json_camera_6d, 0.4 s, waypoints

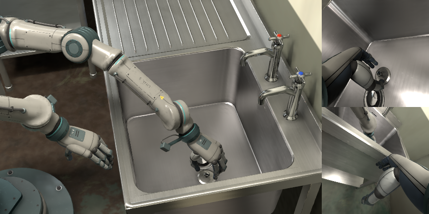R -192 138 1307, 4 68 73, 100 4 -8, 93, tips 15 -10 122, 21 103 119, 4 105 123, -13 105 119, -28 101 98. L 142 197 1463, 9 70 71, -88 -28 39, 46, tips 15 -15 122, 21 -75 123, 4 -75 123, -12 -76 120, -28 -78 107. Camera 1252, -3 -68 -73
{"right": {"position": [-0.192, 0.138, 1.307], "rotation": [0.082, -0.735, 0.673, 0.996, 0.036, -0.081], "gripper": 0.093, "thumb": [0.015, -0.010, 0.122], "index": [0.021, 0.103, 0.119], "middle": [0.004, 0.105, 0.123], "ring": [-0.013, 0.105, 0.119], "little": [-0.028, 0.101, 0.098]}, "left": {"position": [0.142, 0.197, 1.463], "rotation": [-0.470, 0.659, -0.587, -0.878, -0.282, 0.387], "gripper": 0.046, "thumb": [0.015, -0.015, 0.122], "index": [0.021, -0.075, 0.123], "middle": [0.004, -0.075, 0.123], "ring": [-0.012, -0.076, 0.120], "little": [-0.028, -0.078, 0.107]}}

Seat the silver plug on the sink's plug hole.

{"right": {"position": [-0.192, 0.138, 1.307], "rotation": [0.082, -0.735, 0.673, 0.996, 0.036, -0.081], "gripper": 0.093, "thumb": [0.015, -0.010, 0.122], "index": [0.021, 0.103, 0.119], "middle": [0.004, 0.105, 0.123], "ring": [-0.013, 0.105, 0.119], "little": [-0.028, 0.101, 0.098]}, "left": {"position": [0.143, 0.203, 1.469], "rotation": [-0.470, 0.659, -0.588, -0.878, -0.281, 0.387], "gripper": 0.033, "thumb": [0.015, -0.022, 0.121], "index": [0.021, -0.070, 0.123], "middle": [0.004, -0.071, 0.123], "ring": [-0.012, -0.073, 0.120], "little": [-0.028, -0.075, 0.107]}}
